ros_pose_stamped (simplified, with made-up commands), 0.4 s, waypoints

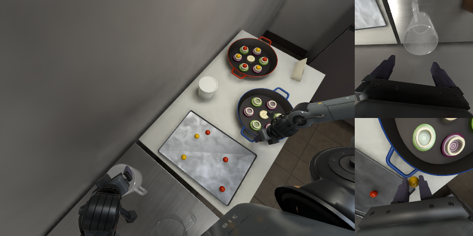R 125 -495 1089, 0 0 -100, -42 -91 0, 27. L 335 144 1291, 42 0 -91, 0 100 0, 94. Base. Head -35 69. Camera 206 -32 1893, 30 -21 -93, -57 -82 0
right_pose: {position: {x: 0.1252, y: -0.4951, z: 1.0886}, orientation: {x: -0.977, y: 0.213, z: -0.001, w: 0.001}}
right_gripper: {position: 0.0274}
left_pose: {position: {x: 0.3354, y: 0.1438, z: 1.2912}, orientation: {x: -0.001, y: 0.977, z: 0.000, w: 0.214}}
left_gripper: {position: 0.0940}
base: {forward: 0.0000, left: 0.0000, turn_left: 0.000}
head: {pan: -0.612, tilt: 1.196}

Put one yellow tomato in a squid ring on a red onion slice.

right_pose: {position: {x: 0.1178, y: -0.5975, z: 1.0875}, orientation: {x: -0.977, y: 0.213, z: 0.000, w: 0.000}}
right_gripper: {position: 0.0265}
base: {forward: 0.0000, left: 0.0001, turn_left: 0.000}
head: {pan: -0.610, tilt: 1.196}
